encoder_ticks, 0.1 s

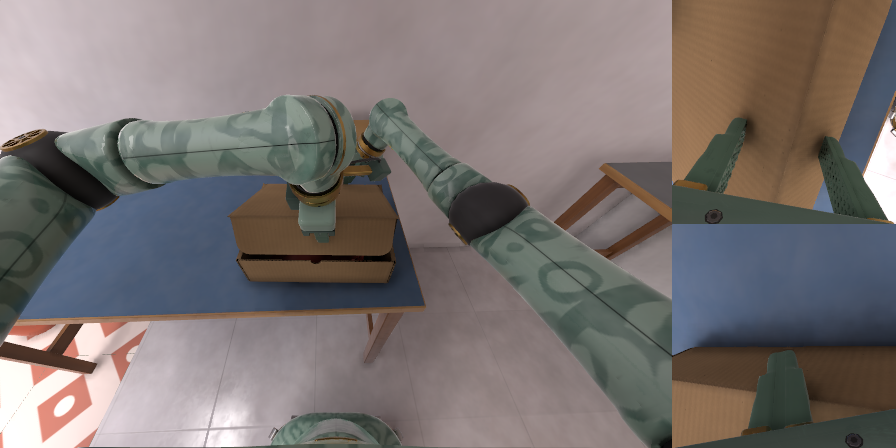R joints 84 -2 -43 31 91 -96 50, 687 -20 887, 11 45 -89, 4 -89 -45, 0. L joints 99 18 -80 116 116 -124 47, 457 23 983, 34 -2 -94, -94 0 -34, 59. Torso joints 259. Base. Head 0 49. Camera 177 0 1291, 66 0 -75, 0 -100 0
2998,2020,1559,2399,3086,960,2620,0,3178,2256,1134,3364,3366,632,2585,59,259,0,0,2048,2049,2603

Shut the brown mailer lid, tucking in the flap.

3000,2014,1559,2381,3083,969,2607,0,3157,2256,1131,3387,3319,616,2606,56,262,0,0,2048,2049,2603
